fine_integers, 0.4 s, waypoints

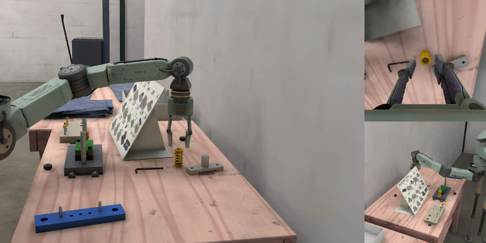R 798 -84 92, 0 0 -100, 84 -54 0, 44. Base. Camera 48 -1152 497, 56 79 -25, 82 -57 4
79808,-8380,9183,27587,14995,-10,4425,0,0,0

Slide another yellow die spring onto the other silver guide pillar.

79795,-8385,5012,27593,15009,9,4426,-1,3,1
